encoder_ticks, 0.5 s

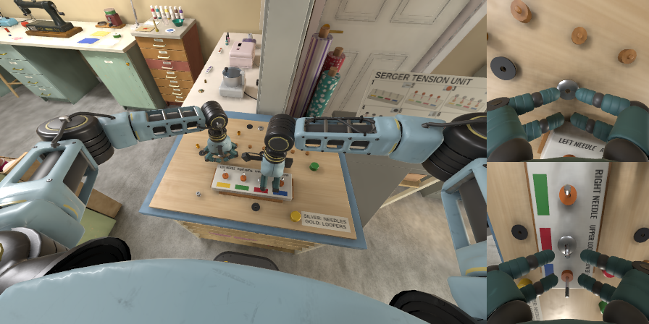R joints 91 24 -104 107 87 -77 82, 399 -34 65, 0 0 -100, 100 1 0, 30, tips 19 -23 110, 19 23 109, -19 21 108, -19 -21 108. L joints 76 38 -93 93 -102 79 -15, 489 152 17, 0 0 -100, 33 -94 0, 17, tips 19 17 109, 19 -17 109, -19 -12 106, -19 11 106. Torso joints 721. Base. Head 9 56. Camera 126 11 559, 55 8 -83, 15 -99 0
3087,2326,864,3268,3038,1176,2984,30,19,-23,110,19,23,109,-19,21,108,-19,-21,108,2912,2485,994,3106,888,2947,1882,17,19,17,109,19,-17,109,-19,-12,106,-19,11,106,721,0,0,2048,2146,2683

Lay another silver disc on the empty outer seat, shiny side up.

3100,2315,912,3090,3093,1124,2448,31,19,-23,109,19,23,109,-19,23,109,-19,-23,108,2983,2542,1019,3291,937,3034,1676,2,19,10,105,19,-7,103,-19,-8,104,-19,7,104,722,0,0,2048,2146,2683
